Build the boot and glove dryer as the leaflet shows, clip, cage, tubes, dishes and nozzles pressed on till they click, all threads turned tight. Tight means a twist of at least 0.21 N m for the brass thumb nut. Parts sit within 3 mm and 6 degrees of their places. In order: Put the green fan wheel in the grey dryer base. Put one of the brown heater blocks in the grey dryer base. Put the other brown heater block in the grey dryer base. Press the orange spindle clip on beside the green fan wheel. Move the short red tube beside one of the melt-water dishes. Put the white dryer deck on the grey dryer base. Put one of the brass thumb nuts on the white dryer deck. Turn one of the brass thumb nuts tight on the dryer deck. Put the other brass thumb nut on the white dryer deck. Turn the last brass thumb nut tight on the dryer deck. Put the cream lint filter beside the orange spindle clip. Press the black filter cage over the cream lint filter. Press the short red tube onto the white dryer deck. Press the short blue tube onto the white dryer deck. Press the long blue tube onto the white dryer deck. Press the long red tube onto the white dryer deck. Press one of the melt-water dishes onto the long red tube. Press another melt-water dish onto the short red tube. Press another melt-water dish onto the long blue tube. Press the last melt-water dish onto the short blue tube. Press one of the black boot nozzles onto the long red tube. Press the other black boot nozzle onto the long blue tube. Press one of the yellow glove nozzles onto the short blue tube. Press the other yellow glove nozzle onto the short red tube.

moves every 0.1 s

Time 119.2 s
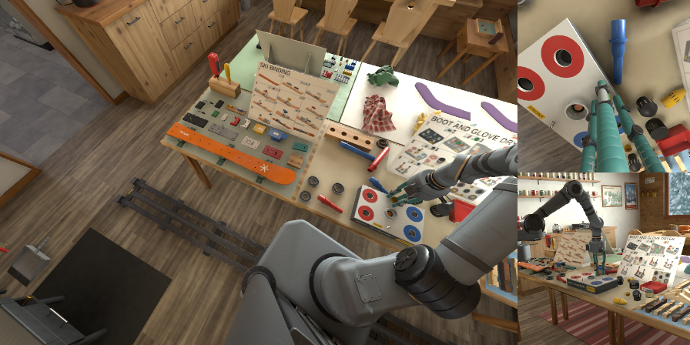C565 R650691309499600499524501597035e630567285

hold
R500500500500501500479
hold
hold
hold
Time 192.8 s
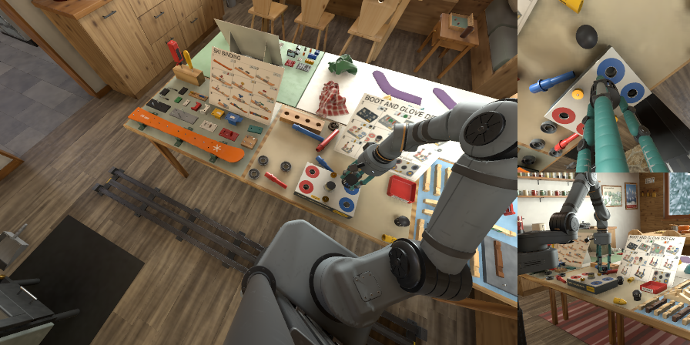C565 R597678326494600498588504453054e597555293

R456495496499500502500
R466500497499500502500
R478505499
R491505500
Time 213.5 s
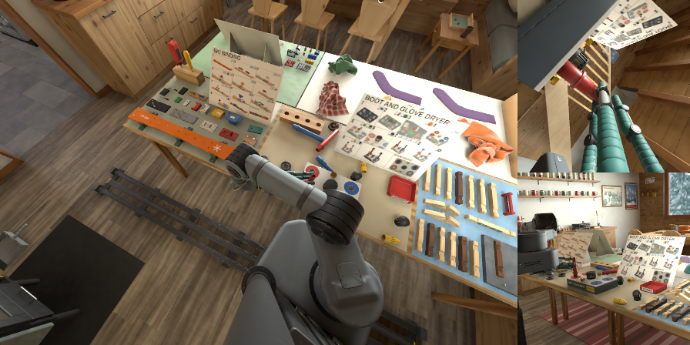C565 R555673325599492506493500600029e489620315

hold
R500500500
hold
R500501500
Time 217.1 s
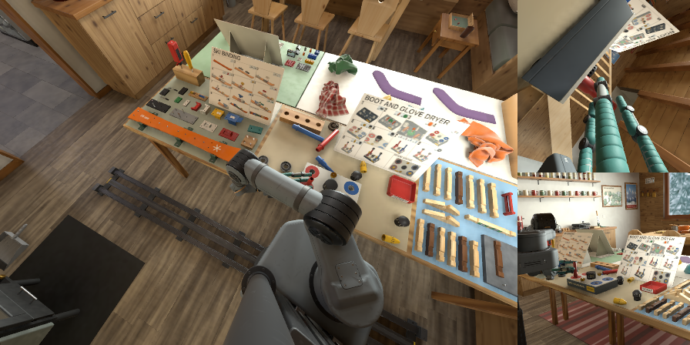C565 R553680325600493507493500600048e488627314

R472495499
R473485499
R483470499
R496458500501500502497e500456500
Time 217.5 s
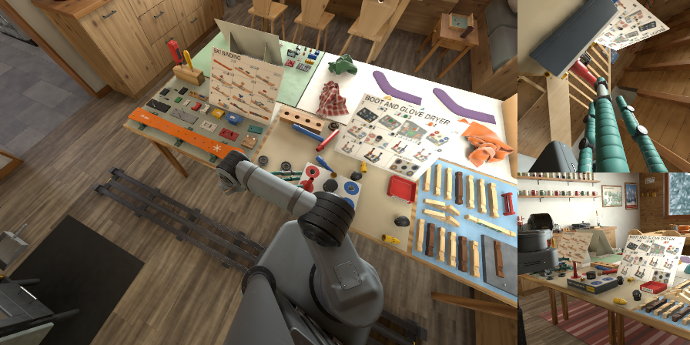C565 R542673324600493507493501600048e482621311

R510460505504501509500
R521470510507501517500
R526485512510503522500
R528498513511505525500
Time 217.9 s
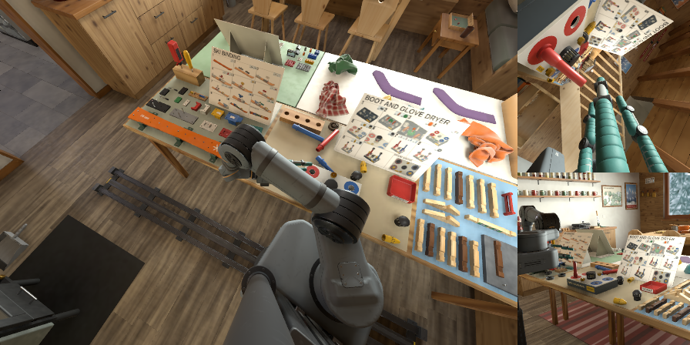C565 R549660328598517506496489599048e494592313

R528507515511506526500
R528510515510507527500
R527512515509508527500
R527512515509509526500
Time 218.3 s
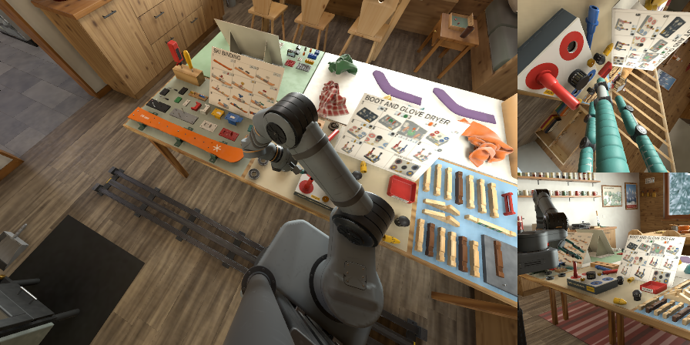C565 R561664335584554502513476596045e520572314

R526512515508510526500
R526512515507511527500
R527512514506512526500
R527511514505513526500
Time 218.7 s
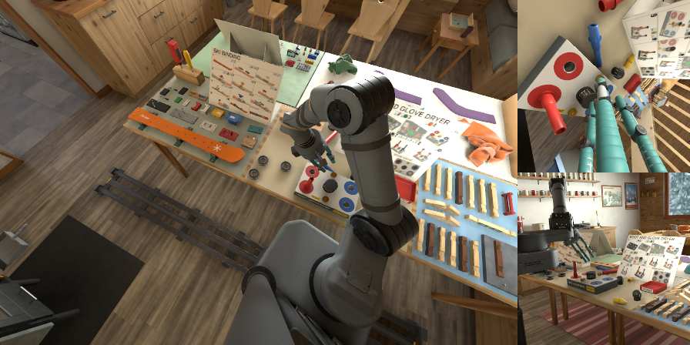C565 R573670341556583497539477589045e549561313

R526511515503514526500
R526512515502514526500e561500499
R526515515501514526500
R526518515500514526500
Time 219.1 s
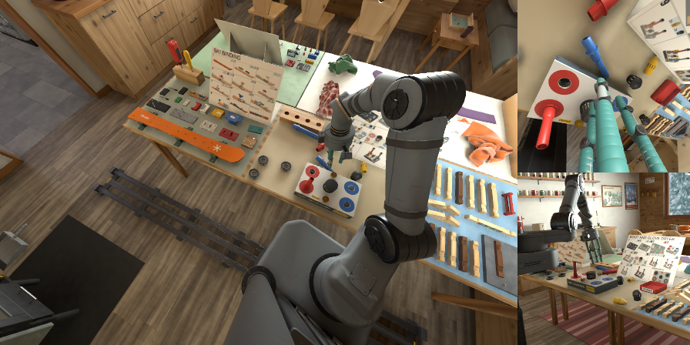C565 R584675348519598491564495577045e575560314

R525525515499514524500
R521531513498513522500
R513530508498508515500
R505525503
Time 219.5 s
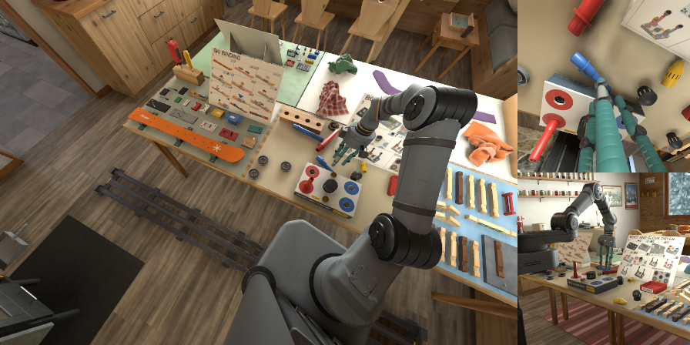C565 R593687353487598487575519563045e595573320

R499514500501500502500
hold
R499501499500500500500
hold
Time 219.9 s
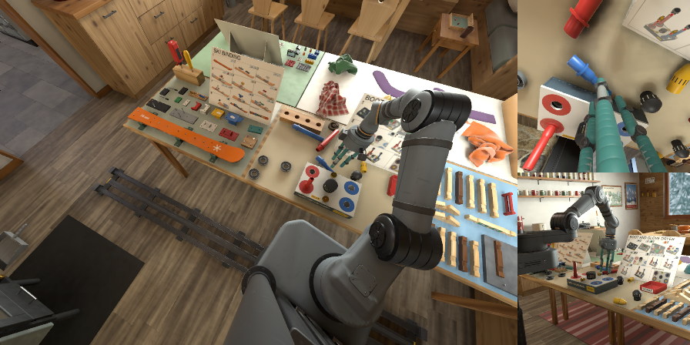C565 R594690354485598488575519563045e596576322

R498500501501501499497
R495497503506505499500
R491495504511508498500
R491500504512508498500
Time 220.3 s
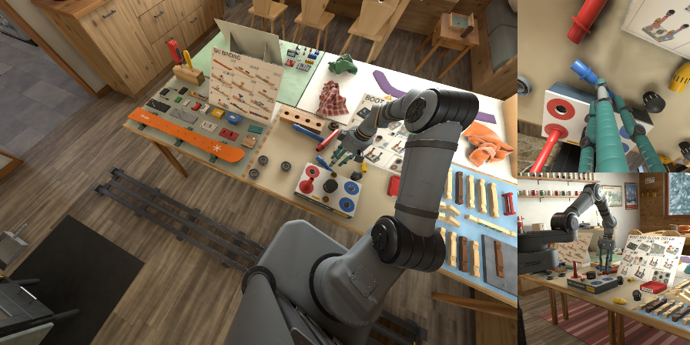C565 R591690355486599497580513559042e595572318

R493509504509506499500
R496520504504503500500
R497527503501501500500
R496526502
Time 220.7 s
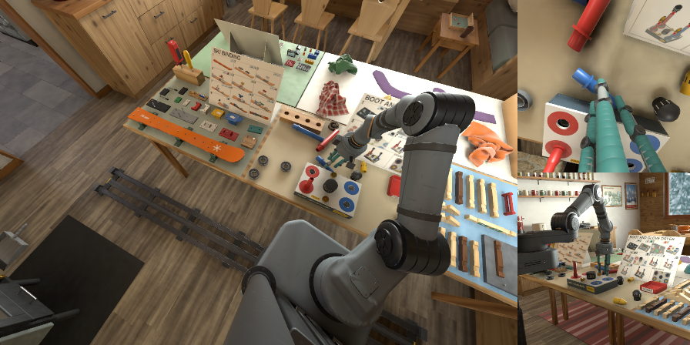C565 R589697356488599506583507555042e594575319

R497521502501500500474
R498512500
hold
hold
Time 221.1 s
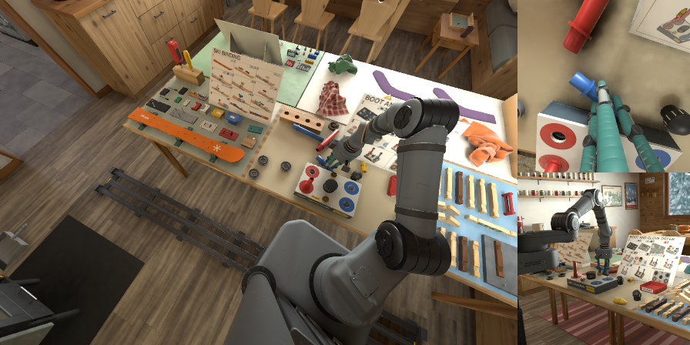C565 R588703356488599507583506555033e594579321

hold
hold
hold
hold
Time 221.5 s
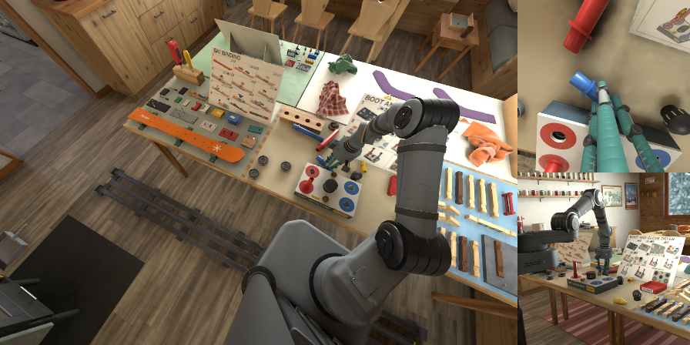C565 R588703356488599507583506555031e594579321

R500498500
R500488501
R500475500500501500500
R501462496501505502500
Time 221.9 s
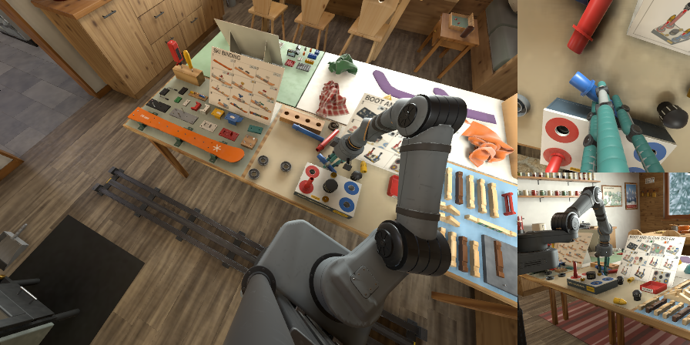C565 R588698356488599507583506555031e593575318

R501455493502510503500
R501459489503518506500
R501469486504524509500
R502479484505526512500
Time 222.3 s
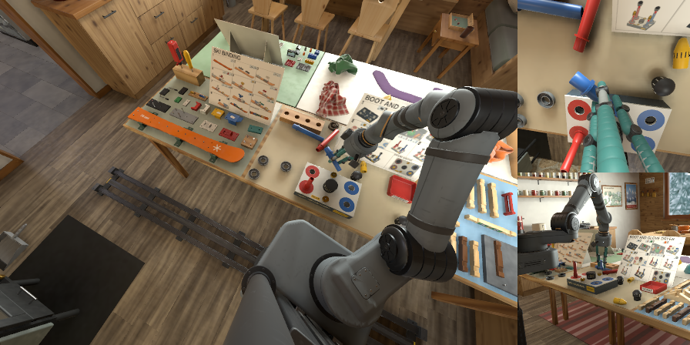C565 R589680352483597516594511532031e596561305

R503487483505527513500
R503492483505527514500
R502495484504526515500
R502497484503525516500
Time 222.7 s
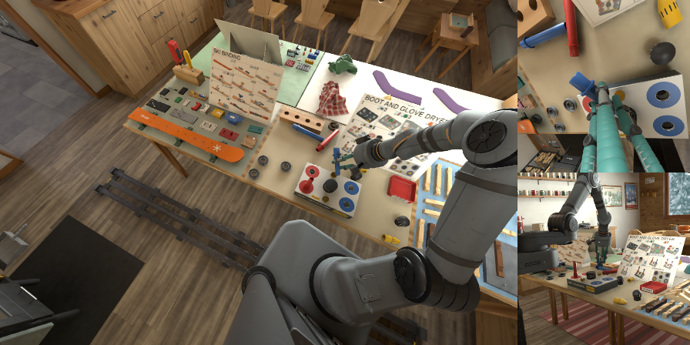C565 R590676345475591532596529494031e602559289

R502499484503525517500
R502499484503524518500
R502498483502524519500
R503498483501523520500
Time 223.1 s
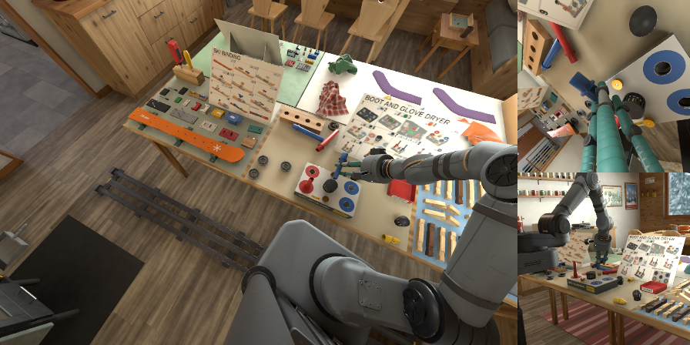C565 R591675338467582546576552461031e607563276

R502499484501522520500
R502499484501521521500
R502499484500520522500
R503498483499519523500
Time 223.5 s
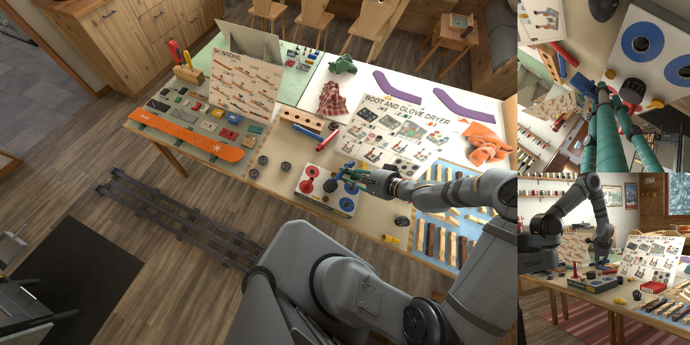C565 R592674331460570559540571442031e613567268

R503498483499519524500
R502499483499518524500
R502499483499516525500
R502498484498514526500
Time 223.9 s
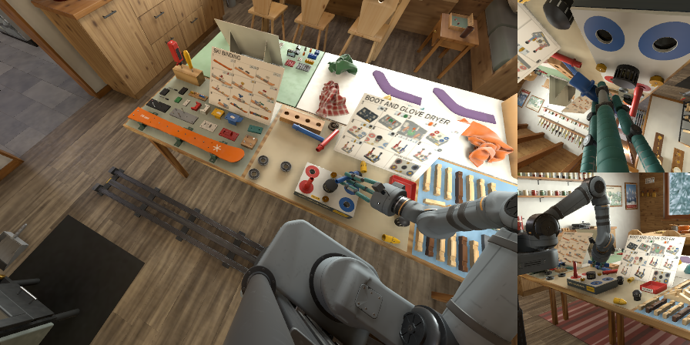C565 R593674323455556570494576435031e621574263

R502498484498514526500
R503499483498513526500
R502498483498512527500
R502498483497510528500
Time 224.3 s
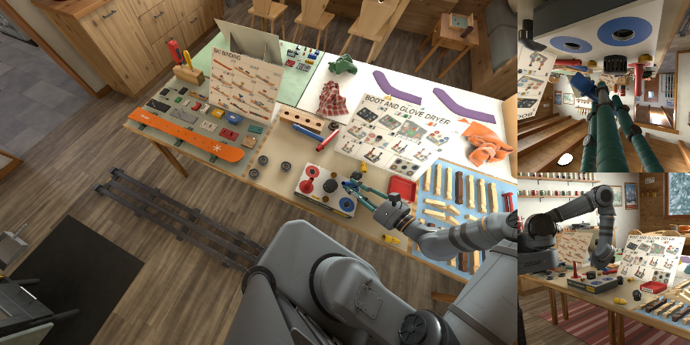C565 R594672316451539578452562438031e631584259

R503499484497509528500
R503499484497508528500
R502499483496507528500
R502500483496506529500
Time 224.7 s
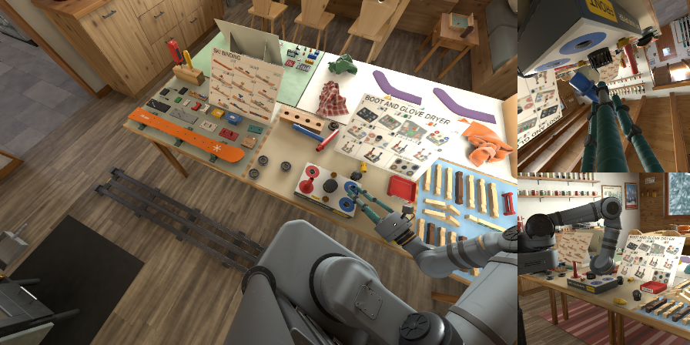C565 R596672309448522583423530444031e641597252

R502502483497505529500
R503505486497503525500
R502508489498502519500
R500506494499501511500e498516490
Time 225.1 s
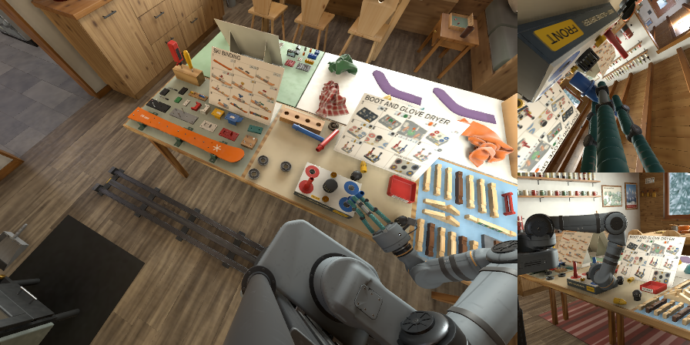C565 R597674302448506585415496448031e647612246

R500502498499500503500e495503495
hold
hold
hold
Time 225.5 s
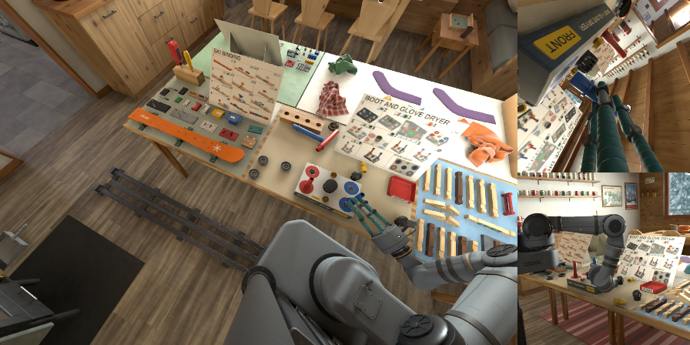C565 R597675302448505585415493448031e646613244

hold
R501505499500500500500
R502510500500500501500
R502508500
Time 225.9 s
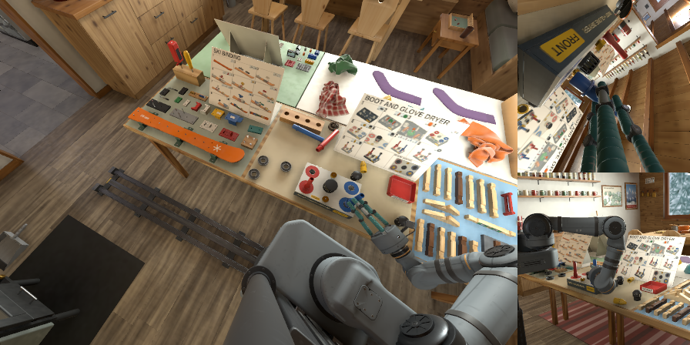C565 R597677302447504585415493448031e647615244

R501505500
R500504500
R500505500
R500504500
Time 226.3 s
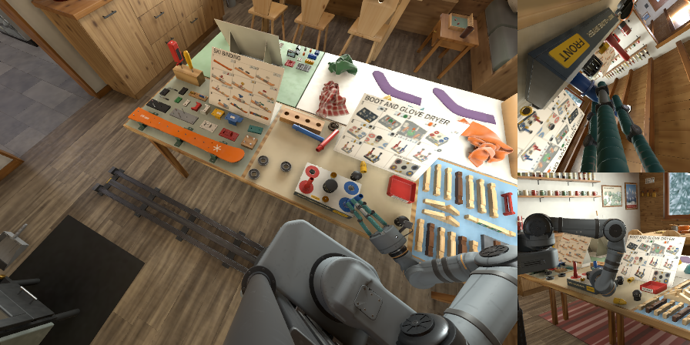C565 R598679302448504585415493448031e647618244

hold
hold
R500506500
R500511500
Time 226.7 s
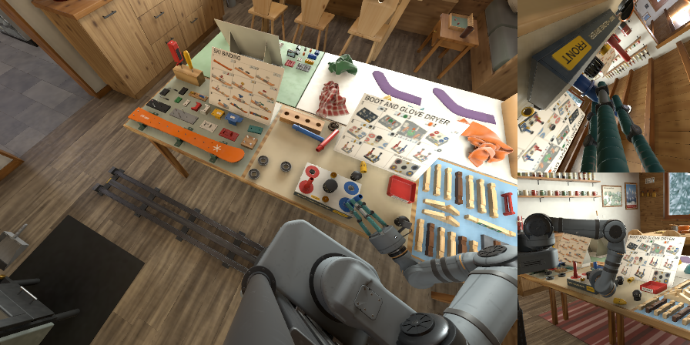C565 R597680302447505585415493448031e647619244

R500508500
hold
hold
hold
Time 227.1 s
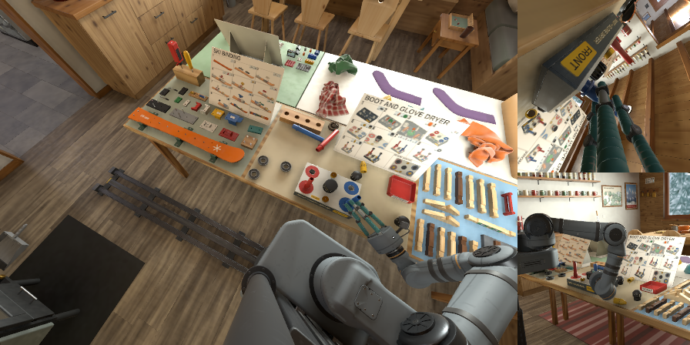C565 R597683302448505585415493448031e647621244

R500506500
R500511500
R501511500
R501509500
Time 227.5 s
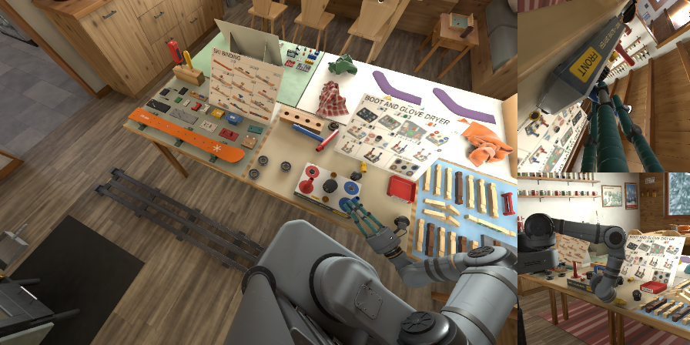C565 R597686302447504585415493448031e647625244

R500508500
hold
hold
R500502501
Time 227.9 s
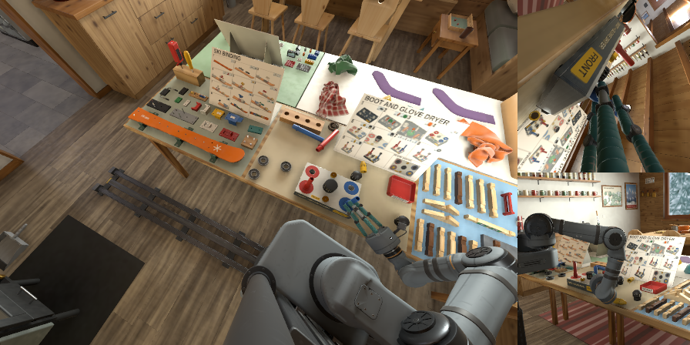C565 R598686302447503585415493448031e647626244

R500499501
R500498500
R500498500
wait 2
R500499500
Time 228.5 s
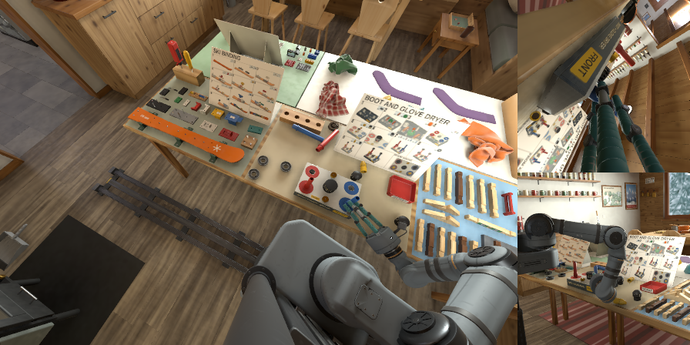C565 R597686301447504585415492448031e647624244

R500500500500500500515
hold
hold
R500501500
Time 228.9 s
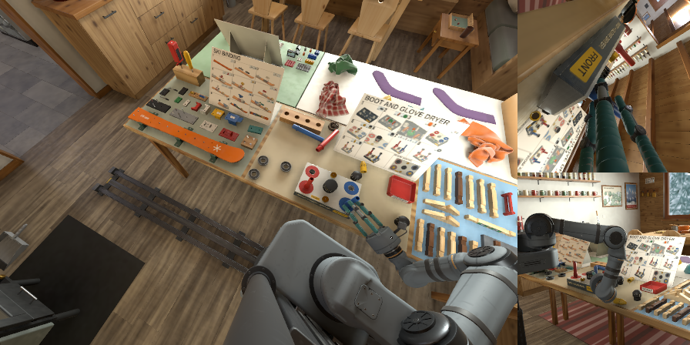C565 R598686302447504585415492448046e647624244

hold
hold
R501500498
R506500489
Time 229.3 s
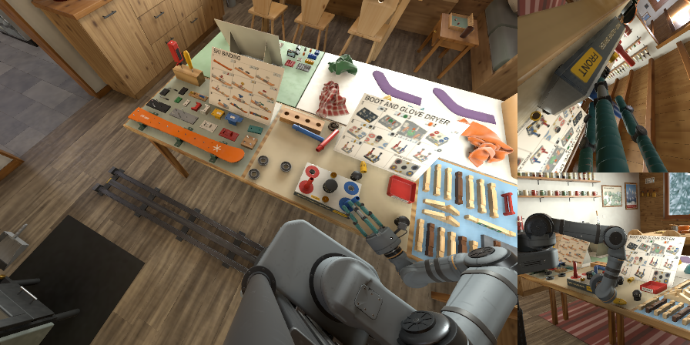C565 R598686301447504585415492448046e647624243

R512499480
R515496475
R514493476500500498500
R508490486501499489500
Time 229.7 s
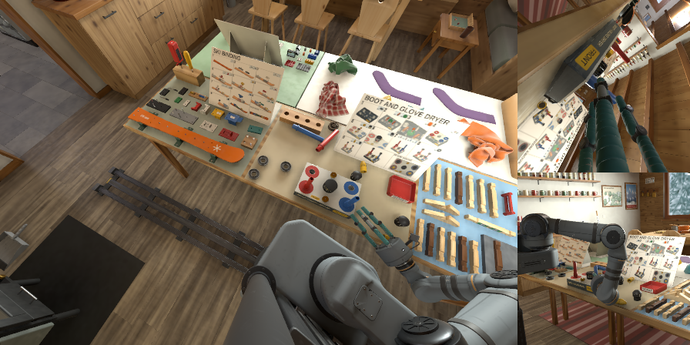C565 R604684291448506585415495448046e650622231

R503489496502498480500
R500491500503496474500
R500492500503495471500
R500493500503494471500
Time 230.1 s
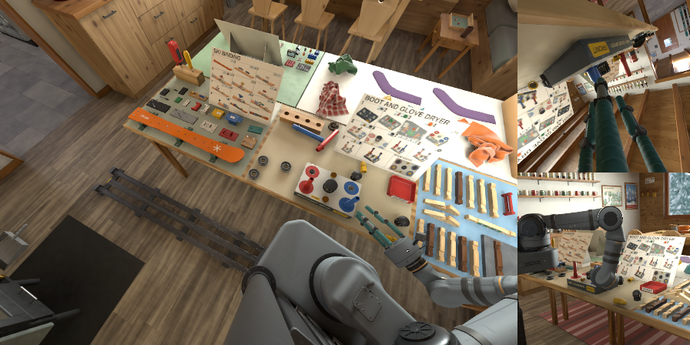C565 R604679290449524583423532444046e648605231

R500494500503493472500
R500495500503491472500
R500495500503490472500
R500494500502489472500
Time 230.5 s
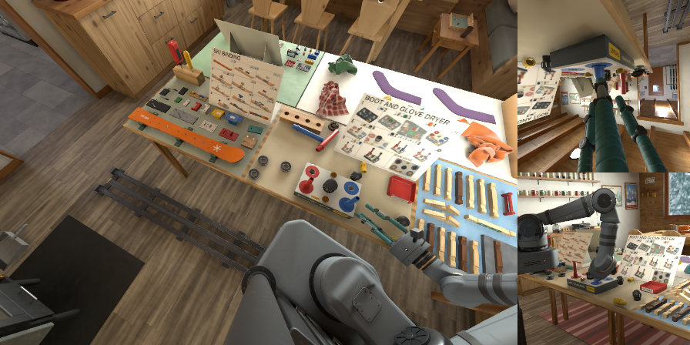C565 R604677290452542577453562438046e642589233

R500494499502488473500
R500495499501486474500
R501495499501485474500
R501494500501484474500
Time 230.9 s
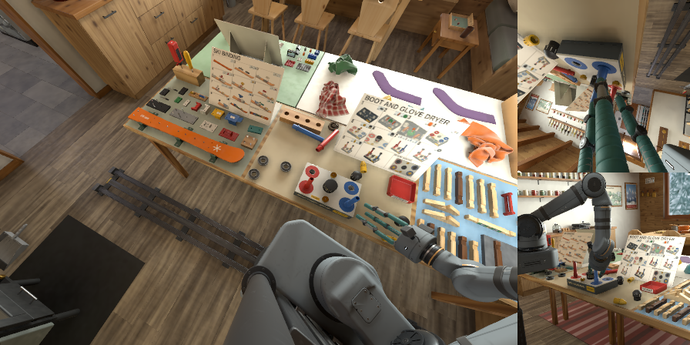C565 R605675290457559569497575434046e631574234

R500494499500484475500
R500494499500483476500
R501495499499481477500
R501495500498480478500
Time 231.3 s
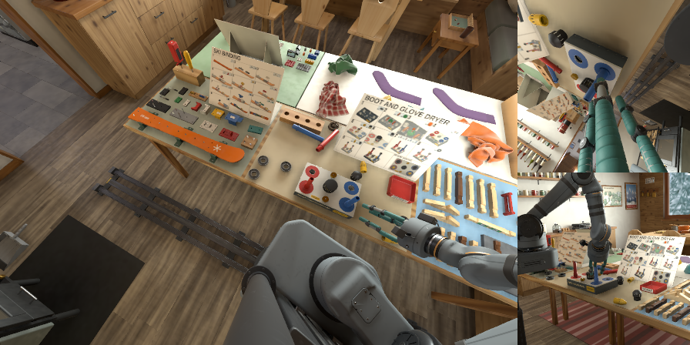C565 R605672289464574558542568439046e620562236

R501494500498480479500
R500494499498479479500
R500494498497478480500
R501494499497477481500
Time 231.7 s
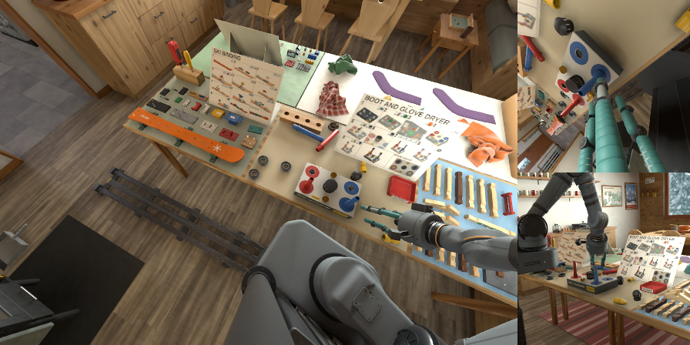C565 R605669289473585544578547458046e610553237

R501494500496476482500
R501495499495476483500e492483513
R501495499494476484500e492485512
R501494500494475486500e490490508
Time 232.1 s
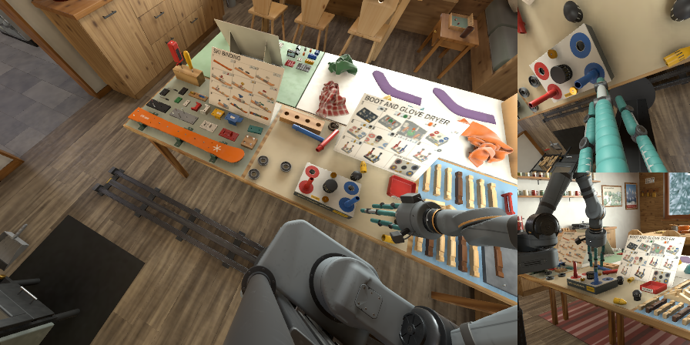C565 R606667288482594530597522490046e604546240

R500494499493474486500e489493508
R500494498492474487500e490494509
R500495499492474488500e490496508
R501495499491474489500e492496510
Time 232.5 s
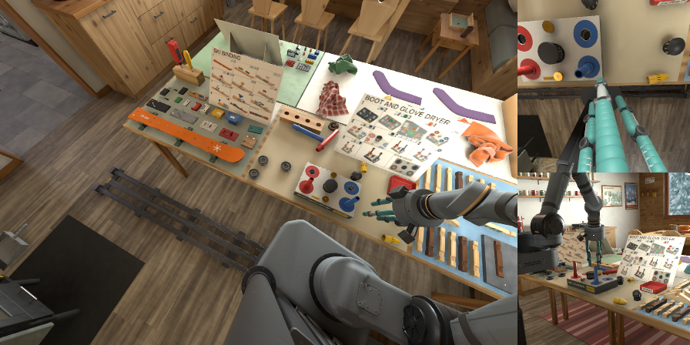C565 R606664288492599514596504529046e600544243

R501494498490474491500e494498512
R501495499491477493500e496498512
R501496498492482494500
R501498499495490496500
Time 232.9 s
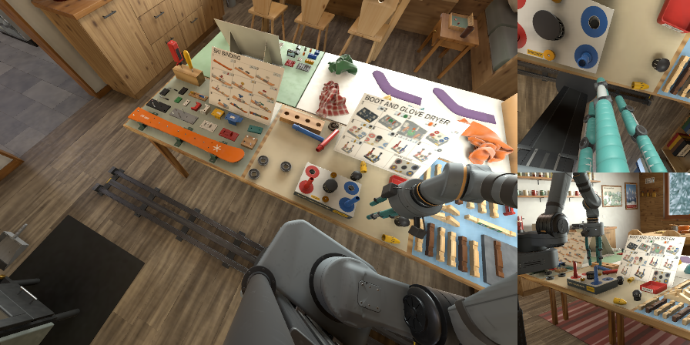C565 R606661287500600501582500558046e597543248

R500500499498497499500
hold
hold
R500500500 B499501501
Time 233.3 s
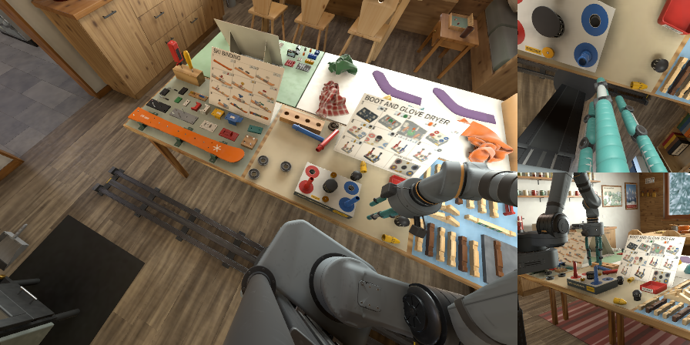C565 R606661287500600500581500558046e597543249

B499503509
B499507523
B498512539
B498517553
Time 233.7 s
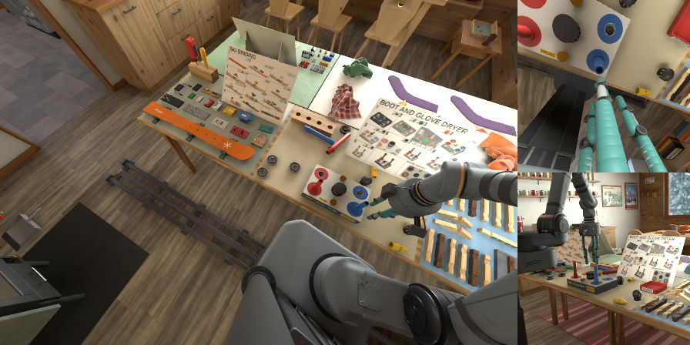C565 R606662287500600500581500558046e598543248

B498520562
B498521567
B500521566
B502519562
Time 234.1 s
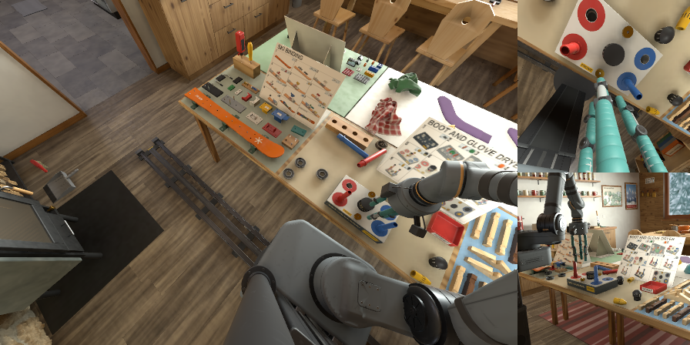C565 R607661287500600500581500558046e599543247

B501517553
B501513541
B502507525
B501502510
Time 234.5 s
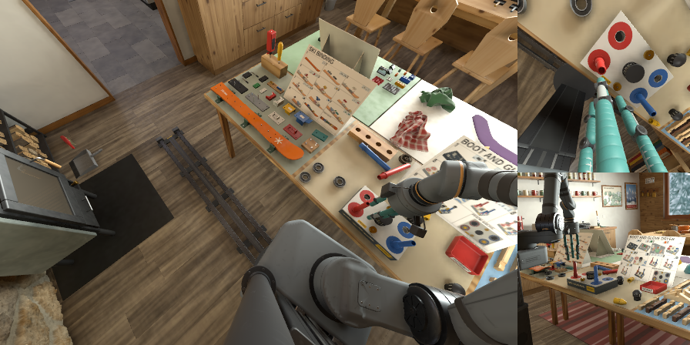C565 R607661287500600500581500558046e598543249

hold
hold
hold
hold
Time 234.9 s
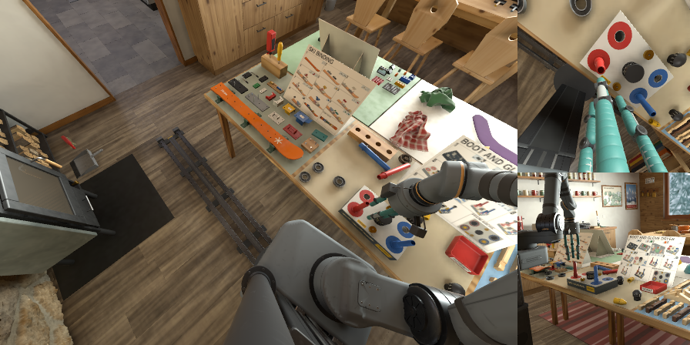C565 R607661287500600500581500558046e598543249

hold
hold
R501499501
R505497506
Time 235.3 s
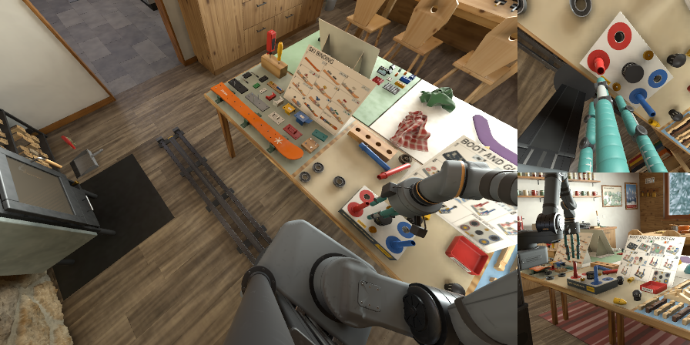C565 R607661288500600500581500558046e598543249

R510497514500500500507
R518503525501500499500
R524510533
R527514537501500499500
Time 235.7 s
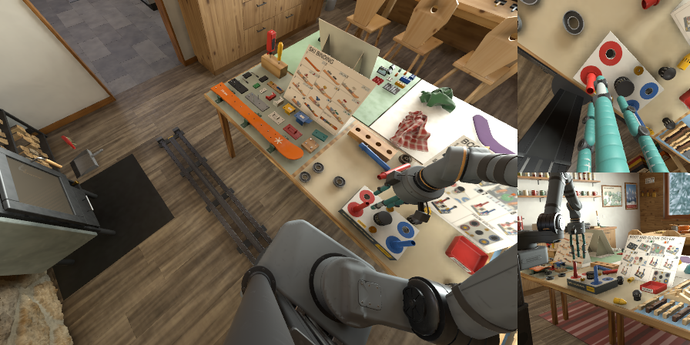C565 R615663299500600500581500558053e602546258

R528516538501500498500
R528516538502500498500
R528516538502501498500
R528517538502501498500
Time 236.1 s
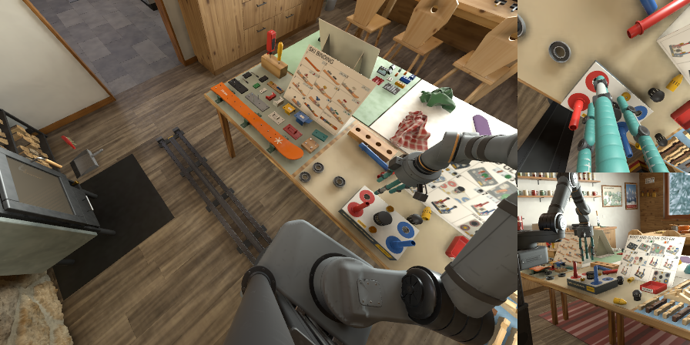C565 R627671316501600501582498558053e609554273

R529517538502500497500
R529517538
R528516538502500498500
R528516539503500498500
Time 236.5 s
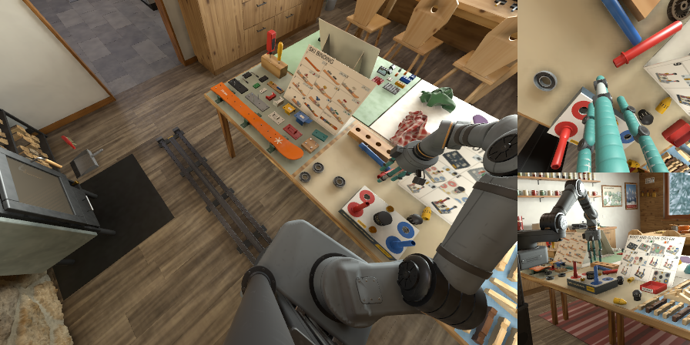C565 R639678333503600503582496558053e617565287

R528517539503500497500e513530525
R528517538
R528516538502500498500
R528516537502500498500
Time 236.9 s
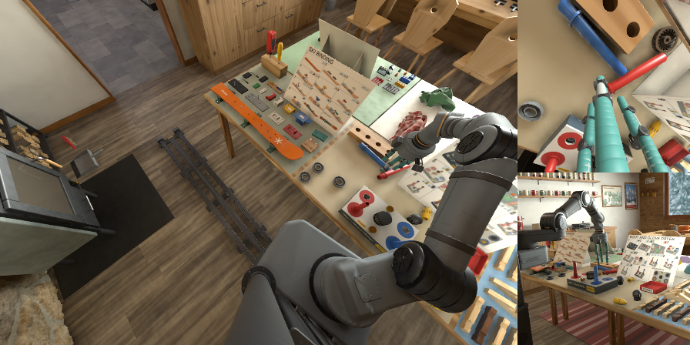C565 R651686350505600505581494558053e623580300

R526515535502500498500
R520512527502500498500
R513508518502500498500
R507503509
